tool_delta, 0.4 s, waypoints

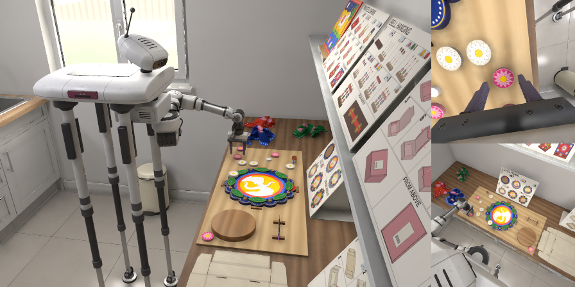R 109 954 1889, 0 100 0, -98 0 18, 62. Base. Camera 1005, -1 43 90, 100 2 0

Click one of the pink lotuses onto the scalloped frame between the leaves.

R500500504500500500500 B500501500
